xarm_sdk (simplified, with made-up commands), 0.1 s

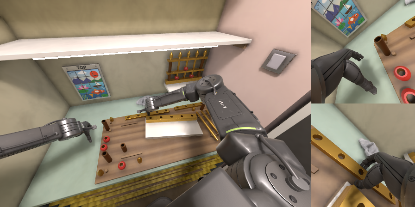R 609 -228 31, 0 0 -100, 97 -24 0, 42, tips 13 12 104, 20 67 106, 6 67 105, -8 34 56, -18 33 50. L 581 140 79, 0 0 -100, -100 0 0, 81, tips 13 11 103, 20 -89 104, 5 -90 105, -8 -34 56, -18 -33 50. Base. Camera 129 -39 592, 66 -34 -67, -46 -89 0
right.set_servo_cartesian([609.2, -227.8, 30.6, 180.0, 0.0, 76.0])
right.set_gripper_position(441)
right.move_thumb(12.6, 12.2, 104.4)
right.move_index(20.2, 66.6, 105.5)
right.move_middle(5.8, 66.7, 105.3)
right.move_ring(-8.4, 33.9, 55.7)
right.move_little(-17.8, 33.1, 49.7)
left.set_servo_cartesian([581.3, 139.6, 79.0, 179.9, 0.1, -89.9])
left.set_gripper_position(850)
left.move_thumb(12.7, 10.6, 103.2)
left.move_index(19.9, -88.9, 104.3)
left.move_middle(5.3, -89.5, 105.2)
left.move_ring(-8.3, -33.9, 55.8)
left.move_little(-17.6, -33.2, 50.2)
base.move(0.0, 0.0, 0.0)

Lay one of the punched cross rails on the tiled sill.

right.set_servo_cartesian([609.6, -227.4, 26.1, 179.9, -0.1, 76.0])
right.set_gripper_position(438)
right.move_thumb(12.7, 12.2, 104.4)
right.move_index(20.0, 65.5, 105.0)
right.move_middle(4.8, 65.7, 105.3)
right.move_ring(-8.4, 33.9, 55.8)
right.move_little(-17.7, 33.0, 50.1)
left.set_servo_cartesian([581.2, 139.6, 79.0, 179.8, 0.1, -89.9])
left.move_thumb(12.7, 10.3, 103.3)
left.move_index(19.9, -89.0, 104.3)
left.move_middle(4.8, -89.6, 105.2)
left.move_ring(-8.4, -34.0, 55.6)
left.move_little(-17.7, -33.0, 50.5)
